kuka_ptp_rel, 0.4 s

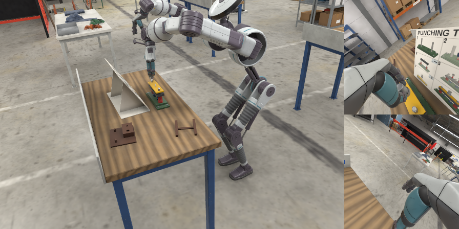R joints 170 75 -114 115 -106 116 -81, 591 -517 333, 1 1 -100, 31 -95 -1, 119, tips 21 -14 152, 30 130 154, 6 130 155. L joints 150 11 -112 99 103 -106 157, 668 -31 197, 1 0 -100, -19 -98 0, 15, tips 21 -39 153, 34 -76 154, 9 -73 154. Torso joints 393. Base. Camera 1108 1621 894, -27 -81 -52, -93 37 -8

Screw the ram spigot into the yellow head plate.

R: PTP_REL {A1 -0.06, A2 0.18, A3 -0.07, A4 0.14, A5 -0.08, A6 -0.06, A7 0.01}
L: PTP_REL {A1 1.45, A2 0.62, A3 -4.77, A4 1.46, A5 3.86, A6 2.87, A7 4.82}
L: GRIP(0.1)
L: SET_index({index_x -0.6, index_y 1.3, index_z 0.5})
SET_torso({t1 1.4})
